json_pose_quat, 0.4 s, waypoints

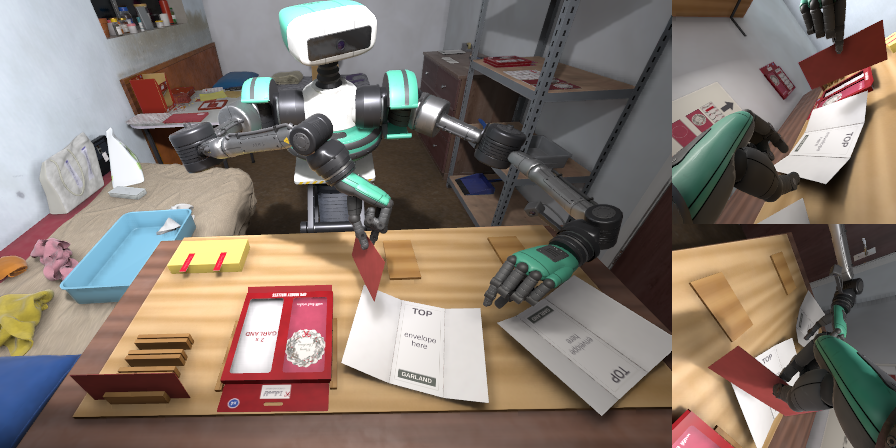R 573 72 163, 42 -5 -91, -14 98 -12, 0, tips 15 42 124, 16 53 126, 7 45 63, -10 43 56, -22 42 51. L 663 291 95, 25 -52 -82, -35 74 -58, 16, tips 15 -25 125, 15 -69 125, 7 -43 74, -10 -40 66, -22 -39 59. Base. Camera 1010 29 542, -80 -3 -60, 0 100 -5
{"right": {"position": [0.573, 0.072, 0.163], "rotation": [0.214, -0.083, 0.972, -0.042], "gripper": 0.000, "thumb": [0.015, 0.042, 0.124], "index": [0.016, 0.053, 0.126], "middle": [0.007, 0.045, 0.063], "ring": [-0.010, 0.043, 0.056], "little": [-0.022, 0.042, 0.051]}, "left": {"position": [0.663, 0.291, 0.095], "rotation": [0.067, -0.212, 0.929, -0.295], "gripper": 0.016, "thumb": [0.015, -0.025, 0.125], "index": [0.015, -0.069, 0.125], "middle": [0.007, -0.043, 0.074], "ring": [-0.010, -0.040, 0.066], "little": [-0.022, -0.039, 0.059]}, "base": [0.000, 0.000, 0.000]}

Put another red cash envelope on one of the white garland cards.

{"right": {"position": [0.644, 0.117, 0.149], "rotation": [0.172, 0.088, 0.964, 0.185], "thumb": [0.017, 0.053, 0.120], "index": [0.019, 0.040, 0.121], "ring": [-0.011, 0.043, 0.056], "little": [-0.021, 0.041, 0.052]}, "left": {"rotation": [0.066, -0.212, 0.929, -0.295], "thumb": [0.014, -0.024, 0.125], "little": [-0.021, -0.039, 0.059]}}
